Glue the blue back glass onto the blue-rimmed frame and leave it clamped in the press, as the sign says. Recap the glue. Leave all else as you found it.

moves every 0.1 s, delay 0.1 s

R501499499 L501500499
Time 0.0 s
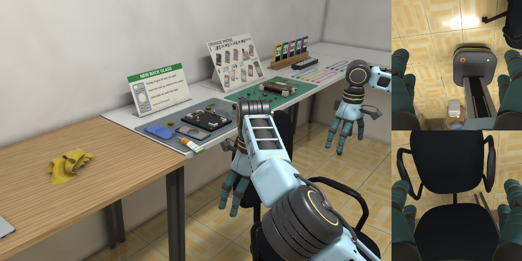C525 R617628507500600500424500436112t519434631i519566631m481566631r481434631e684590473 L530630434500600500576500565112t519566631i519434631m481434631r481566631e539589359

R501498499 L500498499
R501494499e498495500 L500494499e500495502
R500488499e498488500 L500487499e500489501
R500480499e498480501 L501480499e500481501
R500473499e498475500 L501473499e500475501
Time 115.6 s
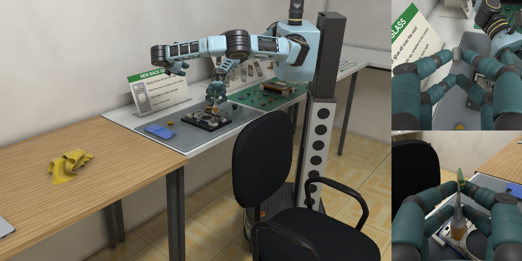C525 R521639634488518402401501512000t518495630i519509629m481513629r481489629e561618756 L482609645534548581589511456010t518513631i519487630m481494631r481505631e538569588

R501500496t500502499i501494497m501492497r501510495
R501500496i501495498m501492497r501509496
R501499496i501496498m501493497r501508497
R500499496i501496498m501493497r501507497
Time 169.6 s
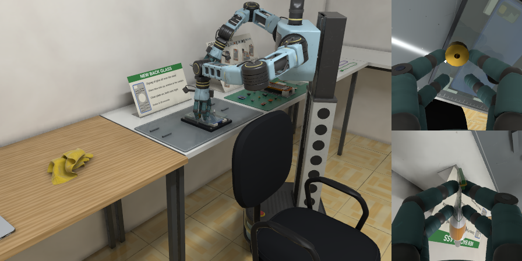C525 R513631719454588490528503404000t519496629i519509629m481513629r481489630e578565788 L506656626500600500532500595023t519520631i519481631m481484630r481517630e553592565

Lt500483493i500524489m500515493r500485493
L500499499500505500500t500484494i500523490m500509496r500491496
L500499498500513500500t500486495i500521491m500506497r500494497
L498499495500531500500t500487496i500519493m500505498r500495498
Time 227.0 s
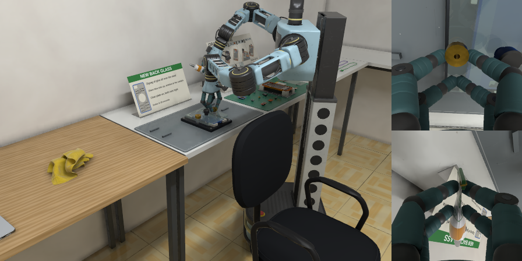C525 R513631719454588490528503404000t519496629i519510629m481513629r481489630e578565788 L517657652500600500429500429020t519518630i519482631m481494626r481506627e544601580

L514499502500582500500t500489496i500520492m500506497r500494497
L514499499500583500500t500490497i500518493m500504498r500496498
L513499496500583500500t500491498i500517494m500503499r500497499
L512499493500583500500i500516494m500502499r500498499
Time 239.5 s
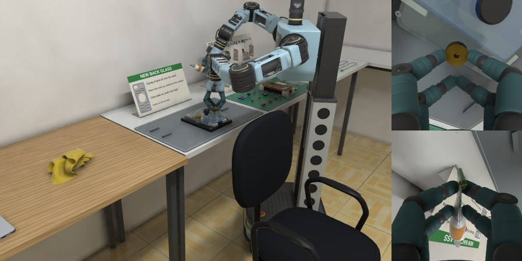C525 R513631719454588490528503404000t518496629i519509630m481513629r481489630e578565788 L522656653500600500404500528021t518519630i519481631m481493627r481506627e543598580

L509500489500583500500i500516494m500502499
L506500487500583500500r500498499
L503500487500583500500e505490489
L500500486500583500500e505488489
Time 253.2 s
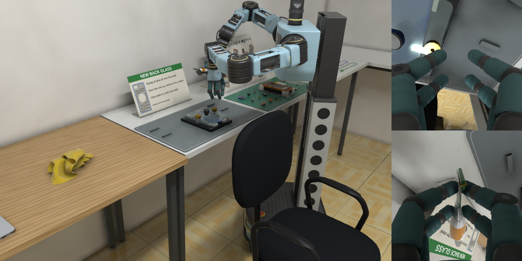C525 R519634719463593496537511408000t518496629i519509629m481513629r481490629e576563785 L524642659514599506531490595023t519520631i519481630m481482630r481518630e540591582

R534514499518486485500 L501490556506464482500t500494498i500508498m500508498r500492498
R534514499519485484500e479491477 L501492548505469485500t500501500i500498501m500498501r500502501
R534515499519485484500e477493474 L501494532504479490500t500501500i500498501r500502501
R533515499519485484500e476494471 Lt500502501
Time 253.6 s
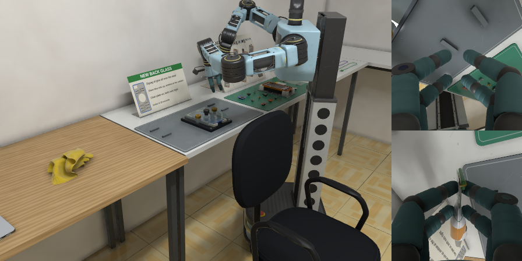C525 R530639720480597512555522419000t518496629i519509629m481513629r481490629e568560778 L525639678529594521489482598015t519516630i519485630m481486630r481514630e535593595

R533515499519486484500e476496470
R532515499518486485500 L501498510502493497500t500499500i500502500m500502500r500498500e498499506
R531516499517487486500 L501496525503484492500t500493498i500512496m500512496r500488496
R526520499514489488500 L502495539504475487500t500496500i500504500m500504500r500496500
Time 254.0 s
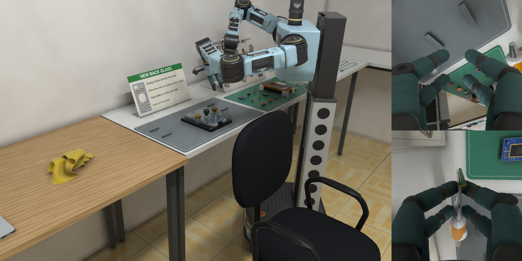C525 R539643720491596527569526432000t518496629i519509629m481513629r481490629e563559771 L525639680530592524481481596018t519517631i519484631m481484631r481516631e535594596

R519525500510492491500 L503497548505469483500t500497501
R513527500507495495500 L508504548504467480500t500498501i500500502m500500502r500500502
R507525500 L514515543503467477500t500500501i500499501m500499501r500501501
R504519499 L520524536502469476500t500494498i500509497m500509497r500491497
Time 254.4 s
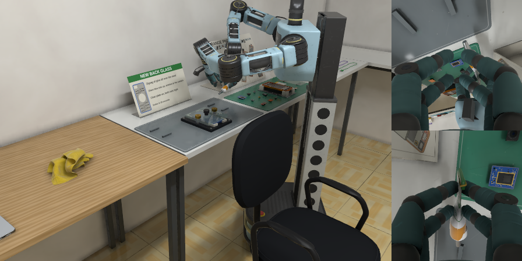C525 R546650720499592539578525443000t518496629i519509629m481513629r481490629e557562764 L526638693535586537453483586008t519512631i519488631m481488630r481511631e534596602

L523530530501473478500t500495500i500505500m500504500r500496500
L522529524501480483500r500496500
R501502500 L518525518t500497500i500502501m500502501r500498501
L513518511t500496500i500503500m500503500r500497500
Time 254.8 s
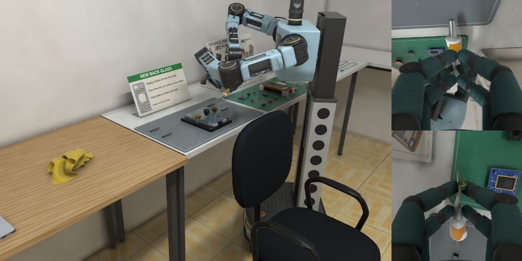C525 R546655720499591541579526444000t518496629i519509629m481513629r481490629e555564762 L532646705542576550426498567000t519508631i519493631m481492631r481507631e536605606

L508510506500498498500t500493497i500511495m500510496r500490496
Lt500491495i500514493m500513493r500487493
Lt500496499i500506498m500505498r500495498
Lt500497499
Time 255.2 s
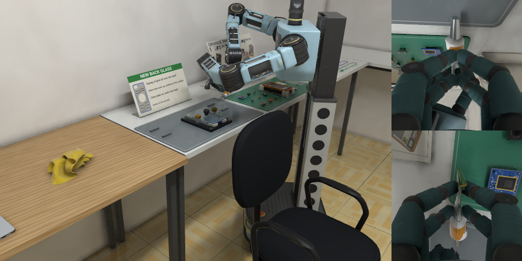C525 R546655720499591540578526444000t518496629i519509629m481513629r481490629e555565762 L535650707543574551424500565000t519506631i519494631m481494631r481506631e536606606

Lt500497499i500505498m500504498r500496498
Lm500504498
R501501499500501500500 L500501499
R501504499500502500500 L500505499t500497498r500496498
R501508499500503500500 L500509499i500504497
R501510499500503501500 L501513500
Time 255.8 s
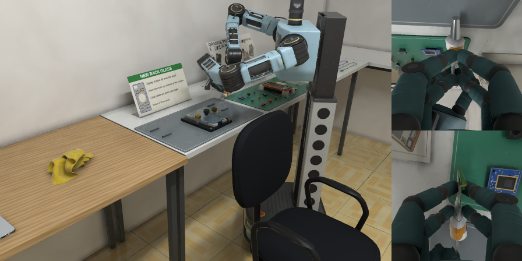C525 R546656720499591540578526443000t518496629i519509629m481513629r481490629e555565762 L535651707543574551424500565000t519506631i519494631m481493631r481506631e536607606

R501509499 L501515500t500498499i500504498
R502506499 L501516500
R501503499500501500500 L501515499
L501514499m500503498
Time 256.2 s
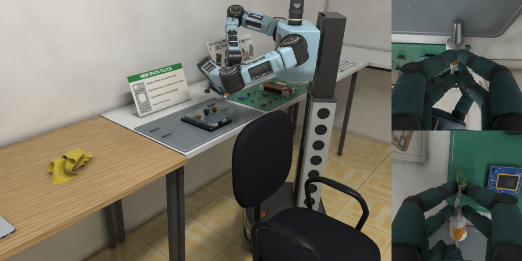C525 R547659720500591541576527441000t518496629i519509629m481513629r481490629e554567761 L535656707543574551424500565000t519506631i519494631m481493631r481506631e537609607

L501513499
L501512500
L501512500
L501511500
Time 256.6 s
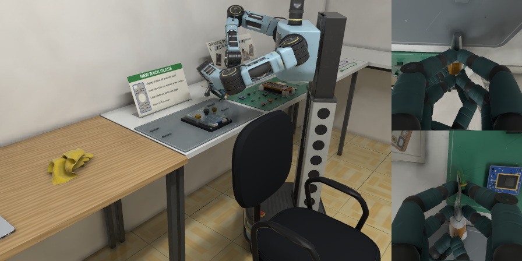C525 R547659720500591540576526441000t518496629i519509629m481513629r481490629e554567761 L535659707543574551424500565000t519507631i519494631m481493630r481506630e537610607

L501511500t500495498i500508497m500507497r500493497
hold
Lm500508497
R500499500 Li500509497r500493497
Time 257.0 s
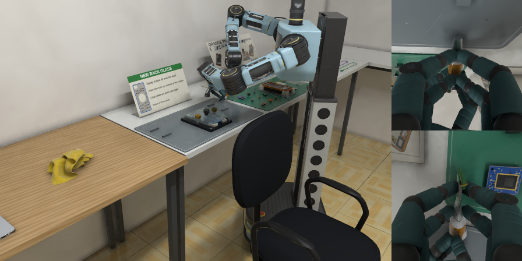C525 R547659720500591541576527441000t518496629i519509629m481513629r481490629e554567761 L535660707543574551424500564000t518507631i519493630m481493630r481506630e538610608

Lt500494498
hold
hold
L501511501
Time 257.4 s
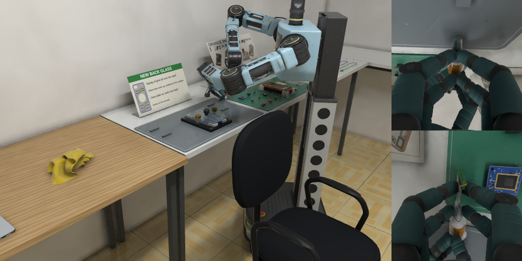C525 R547659720500591541576526441000t518496629i519509629m481513629r481490629e554567761 L535660707543575551424500564000t518507631i519492631m481494630r481506630e538611608

L501511501
hold
L501511500
hold
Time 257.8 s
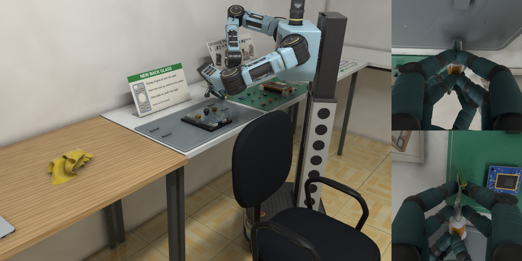C525 R547659720500591541576526441000t518496629i519509629m481512629r481489630e554567761 L534660707543575551424500564000t517507631i519492631m481494630r481506630e538611608

hold
R500499500496502495500
R499499501491504490500
R498499502487506486500 L502510501
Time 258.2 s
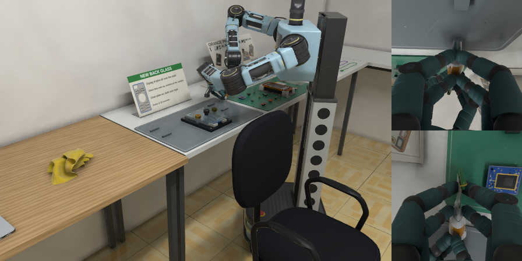C525 R547659720504592538576522439000t518496629i519509629m481512629r481489630e554568763 L534660707543575551424499564000t517507631i519492631m481494630r481506630e538611608

R498499502484507484500
R498499502484508483500
R498500502484508483500
R498500502484508483500e512512520
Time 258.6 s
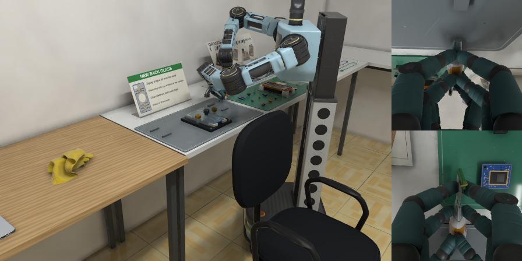C525 R547659720520595524573502432000t518496629i519509629m481512629r481489630e558570769 L534660707543575551424499564000t517507631i519492630m481494630r481506630e538611608

R499500502483508483500
R499500502483508483500
R499500502483508482500
R499501502484507482500
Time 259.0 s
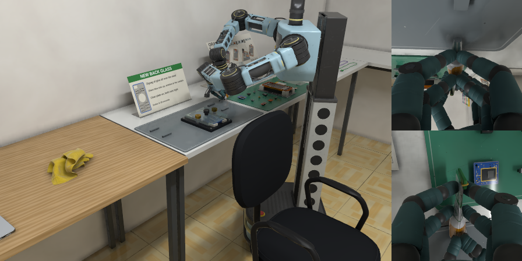C525 R547659720539592502564474427000t518496629i519509630m481512629r481489629e562576776 L534660707543575551424499564000t517507631i519492630m481494630r481506630e538611608

R499501502484507483500t501514493i499475485r499526484
R500501502488505488500
R500500501
hold
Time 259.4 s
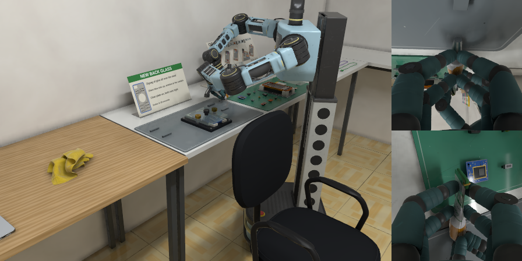C525 R546660720551585488555457428000t519497629i519510630m481513629r481490629e564580778 L534660707543575551424500565000t517507631i519492630m481494630r481506630e538611608

hold
hold
hold
Rt500512494i499476486m499475486r499523487 L500504498
Rt500510494i499478487m499477487r499522488 L498497496t501495498i500508498m500506498r500494498
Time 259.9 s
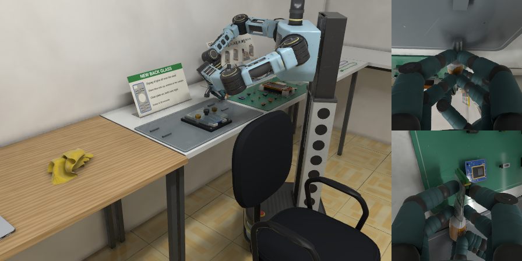C525 R546660720552584486554455429000t519497629i519510630m481513629r481490629e564581779 L534660707543575551424500565000t517508631i519492630m481494630r481506630e538611608

Ri499479488m499478488r499520489 L493487491501500502500t500498499i500503499m500502499r500498499
R501498500t500509495i499480489m499479489r499519490 L489477487502500505500t500501500i500499500m500499500r500501500
R502493499m499480490r499519491 L487470483503501510500t500505500i500495500m500496500r500504500
R502488498i499481490m499480490r499518491 L487470481504502513500t501506500i500494500m500494500r500506500
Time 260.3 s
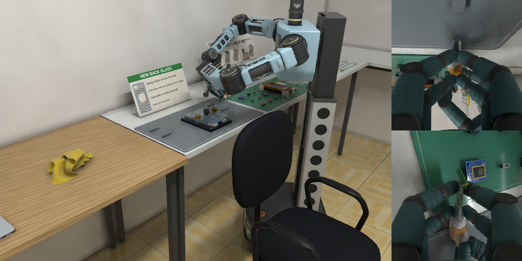C525 R546660720552584486554455429000t519496629i519509630m481513629r481490629e564581779 L532658705542575551424498565000t517507631i519493630m481493631r481507631e537609606

R499481496498502500500t501509496i499482490r499518491 L487474481504502516500t501506500i500494500m500494500r500507500
R494476492496505500500r499519491e503492503 L487477481504503518500t501505500i500494500m500494500r500507500
R487474485492509501500i499482491m499481491r499518491e503491502 L486478481504503519500t500504500i500495500m500495500r500506500
R481474478488512503500i499483491r499518491 L487479481504503519500t500506500i500494500m500493500r500507500e503485475
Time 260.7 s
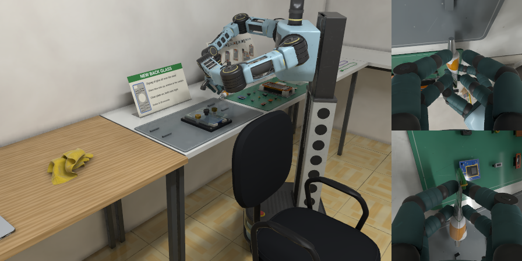C525 R545654719552584483552453429000t519496629i519509629m481513629r481489629e565578780 L527649699529579554427482566013t518515631i519486631m481486631r481514631e537603596

R478476474485515504500 L487479481505503519500
R475476471483517504500 L487479481505502519500t500506500i500494500m500494500r500506500
R475477471482517504500 L487479481505502519500
R475477470482518504500 L487480481504502519500t500505500i500494500m500495500r500505500
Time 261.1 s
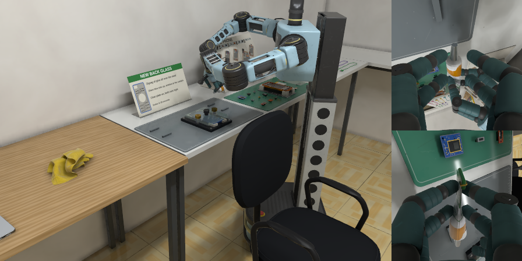C525 R538646711545581463543444429000t519496629i519509629m481513629r481489630e567578781 L522642694514580558434464566026t518521631i519480631m481479631r481521631e539599588

R475478471482518504500 L487480481504503519500r500504500
R476479471483517504500 L487480481504503519500t500505500i500494500m500494500r500506500
R480482476486515503500 L488479481504503519500r500504500
R485486481489511503500 L489479482504503519500t500505500i500494500m500494500r500505500
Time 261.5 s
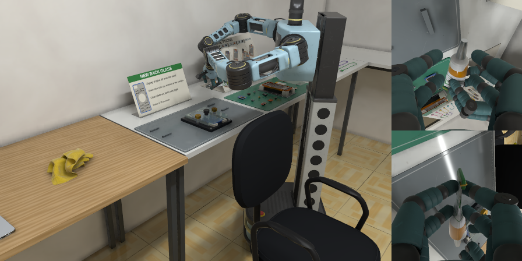C525 R531640703535575444534434433000t519496629i519509629m481513629r481489630e568579782 L518637689501580561443451566035t518526631i519475631m481475631r481526631e541597582

R491491488493507502500 L492479482504502519500r500504500
R496495494496504501500 L496479482503502519500t500505500i500495500m500495500r500506500
L501479483502502519500r500504500
L505480485501502519500t500504500i500496500m500496500r500504500
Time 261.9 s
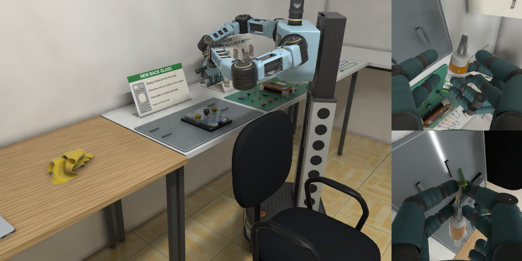C525 R527637698527570434529429436000t519496629i519509629m481513629r481489630e568581783 L515631683487576564456438565046t518531631i519469631m481469631r481531631e545594575

L506486491500502517500
L506493497500501514500
L502502504
L499507508
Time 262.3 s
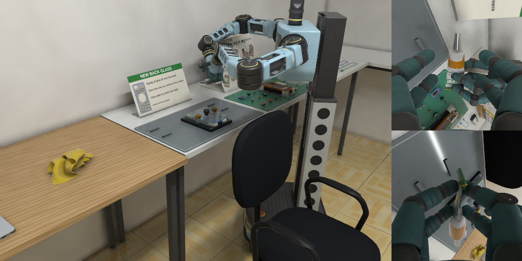C525 R527637698527570434529429436000t519496629i519509629m481513629r481489630e568581783 L516626680474571565471430565053t518535631i519466631m481466631r481534631e549593570

L498508508
hold
hold
hold
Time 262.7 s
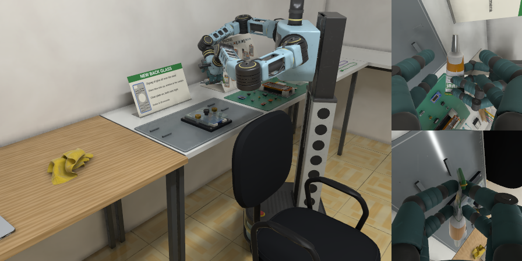C525 R527637698527570434529429436000t519496629i519509629m481513629r481489630e568581783 L515628682472571565472429565053t518535631i519465631m481466631r481534631e547594572

hold
L501503503
L499507506500501500500t500499500i500502500m500502500r500498500
L497512511i500501500m500501500r500499500
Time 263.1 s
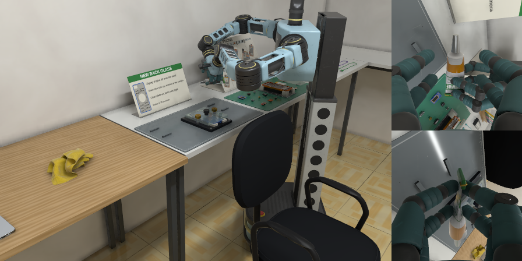C525 R527637698527570434529429436000t519496629i519509629m481513629r481489630e568581783 L515628682472571565472429565053t518535631i519465631m481466631r481534631e547594572

L496516514
L495516514500501500500t500496500i500506500m500506500r500494500
L496515514i500504500m500504500r500496500
L496513512i500505500m500505500r500495500
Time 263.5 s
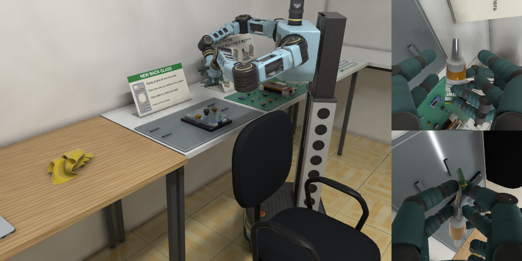C525 R527637698527570434529429436000t519496629i519509629m481513629r481489630e568581783 L513633686473571565473429565048t518532631i519468631m481469631r481531631e545597575

L497511510t501500500i500500501m500501500r500499500
Lt500499500
Li500499500m500499500r500501500
L500501501
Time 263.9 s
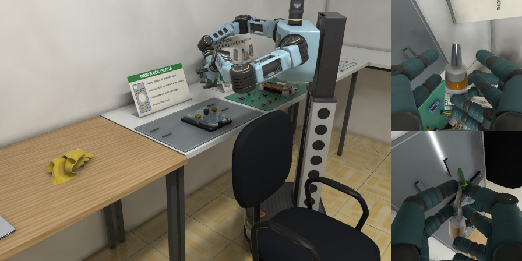C525 R527637698527570434529429436000t519496629i519509629m481513629r481489630e568581783 L512636689474571565473429565045t519531631i519470631m481471631r481529631e544599579

L501500500t500495500i500506500m500504500r500495500
Li500505500r500495500
Lt500495500i500505500m500505500r500495500
Lt500495500i500505500m500504500r500495500
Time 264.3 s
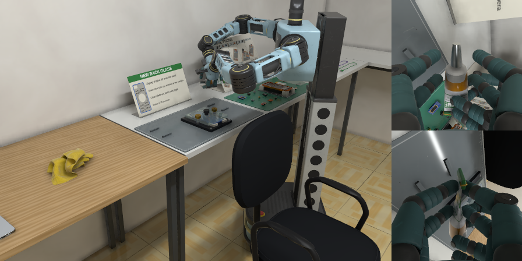C525 R527637698527570434529429436000t519496629i519509629m481513629r481489630e568581783 L512636689473571565473429565036t518526631i519474631m481473631r481526631e544599579

Lt500495500i500505500m500504500r500495500
Lt500495500i500505500m500504500r500495500
Lt500495500i500505500m500504500r500495500
Lt500495500i500505500m500499500r500501500
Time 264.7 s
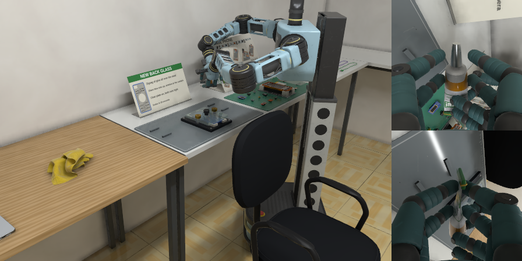C525 R527637698527570434529429436000t519496629i519509629m481513629r481489630e568581783 L512636689473571565473429565025t518520631i519479631m481477631r481522631e544599579

Lt500495500i500505500m500499500r500501500
Lt500495500i500505500
Lt500495500i500505500
Lt500495500i500505500
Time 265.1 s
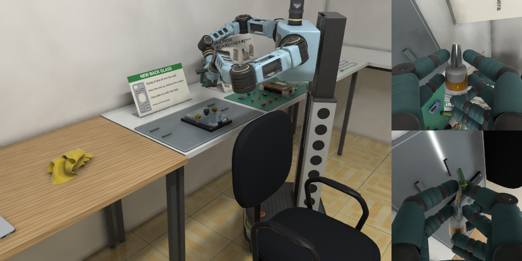C525 R527637698527570434529429436000t519496629i519509629m481513629r481489630e568581783 L512636689473571565473429565013t518514631i519485631m481476631r481523632e544599579

Lt500498499i500504498m500505499r500495498
Rt499509495 Lt500494497i500511495m500511497r500488496
Lt500491495i500516492m500517495r500483494
Lt500490496i500516493
hold
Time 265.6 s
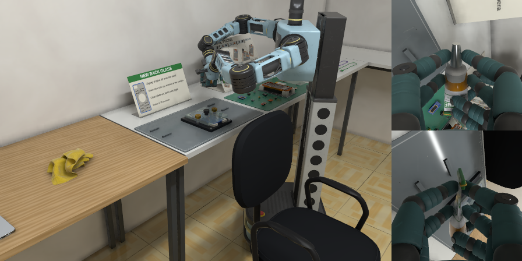C525 R527637698527570434529429436000t518496629i519509629m481513629r481489630e568581783 L512636689473571565473429565010t518513630i519486631m481478631r481521630e544599579

Lt500491496
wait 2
Rt500505498i500492496m500490496r500509496
Rt500501500i500501500m500499500r500499500
Rt500498500i500502500m500502500r500498500
Rt500496500i500504500m500503500r500496500
Rt500486500i500511500m500510500r500490500
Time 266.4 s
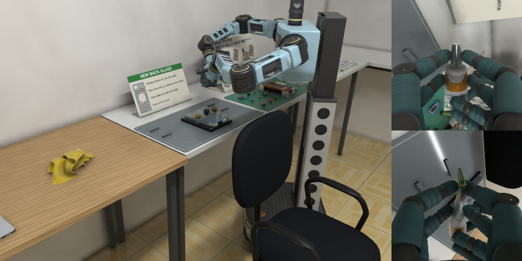C525 R527637698527570434529429436001t518494630i519511630m481515630r481487630e568581783 L512636689473571565473429565010t518512630i519486631m481478631r481520630e544599579

Rt500480500i500512501m500515500r500485500
Rt500483501i500510501m500510501r500490501
Rt500493501i500506501m500502501r500496501
hold
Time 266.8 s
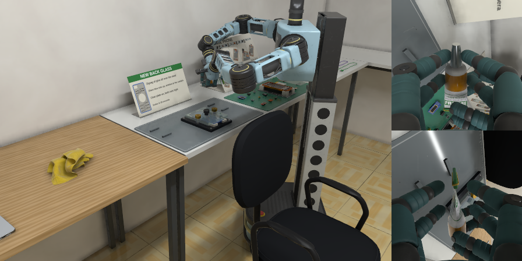C525 R527637698527570434529429436030t518475630i519521630m481527630r481475630e568581783 L512636689473571565473429565010t518512630i519486631m481478631r481520630e544599579

hold
R500498501i500502500
R499494505
R496487512t500498500i500503500m500502500r500498500
R493478520
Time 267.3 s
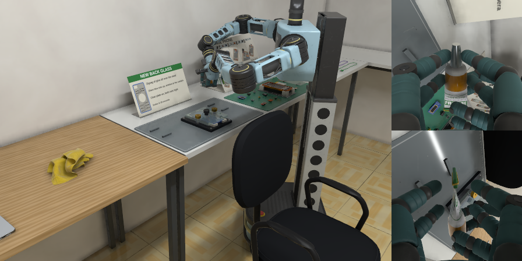C525 R526636698527570434529429436035t518474631i519525631m481525631r481475631e569581783 L512636689473571565473429565010t518512630i519486631m481478631r481520630e544599579

R493472524t500496500i500504500m500505500r500495500
R495471523e508489506
R501475516t500495500i500505500m500505500r500495500 L500500496499501500500
R508481506 L499501490498502501500
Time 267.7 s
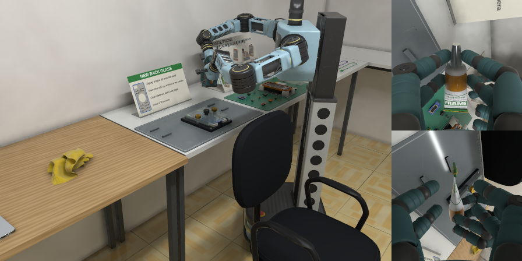C525 R524629704526570434529429436041t518471631i519529631m481529631r481471631e571579785 L512636689473571565473429565010t518512630i519486631m481478631r481520630e544599579

R513487498t500496500i500505500m500504500r500496500 L496502480496504502500
R514492493 L494503467494507503500
R513495492 L491503458492510503500e515486475
L490504451491512503500e518485473
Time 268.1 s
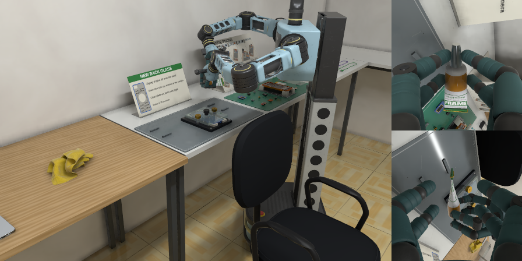C525 R527624705526570434529429436051t518466631i519534631m481533631r481467631e574576787 L511637683475573563478432570010t518512630i519486631m481478631r481520630e547597574

L489505449490512503500e518485475
L489505448490513504500
L489505448490513504500
L489505447490513504500
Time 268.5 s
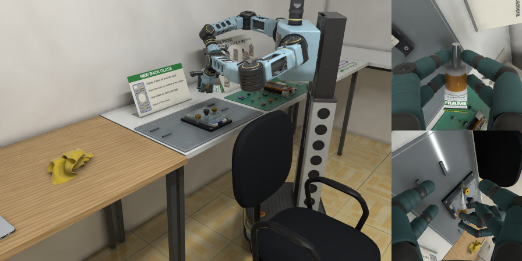C525 R529624704527570434529429436052t518466631i519534631m481534631r481466631e574576787 L508639670479578559488438577010t518512630i519486631m481478631r481520630e551593568

L489505447490512504500
L489505448490512504500
L489505448489512504500
L489505448489513504500
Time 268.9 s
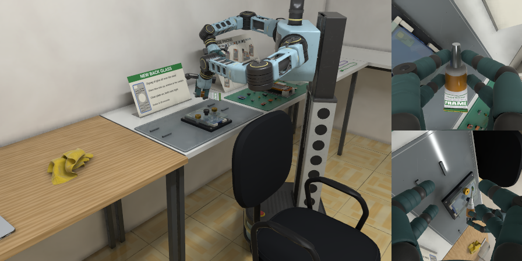C525 R529624704527570434529429436052t518466631i519534631m481534631r481466631e574577787 L504641654483583554501446584010t518512630i519486631m481478631r481520630e557591561

L489505448489513504500
L489505448489513504500
L489506448490512503500
L489506448490512504500
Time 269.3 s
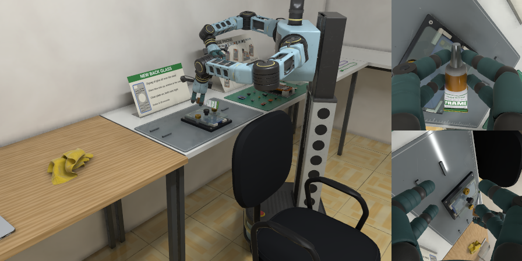C525 R529624704527570434529429436052t518466631i519534631m481534631r481466631e574577787 L500642638486588546515456588010t518512630i519486631m481478631r481520630e562590558

L489506448490512504500
L489505448489513504500
L490505448489513504500
L490505448489512504500
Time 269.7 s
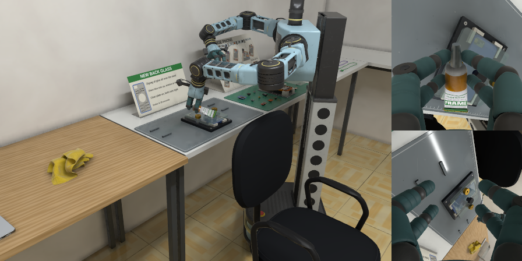C525 R529624704527570434529429436052t518466631i519534631m481534631r481466631e574577787 L496645622488591539528466590010t518512630i519486631m481478631r481520630e565589556

L490505449489512504500
L490505448489512504500
L490505448489512504500
L489505448489512504500e501496499
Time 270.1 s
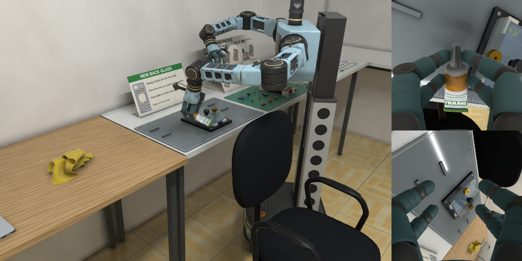C525 R529624704527570434529429436052t518466631i519534631m481534631r481466631e574577787 L492647604489595529543478588010t518512630i519486631m481478631r481520630e568588554

L490506449489512504500
L490508451490513504500
L492514458490513503500
L494524469490513502500
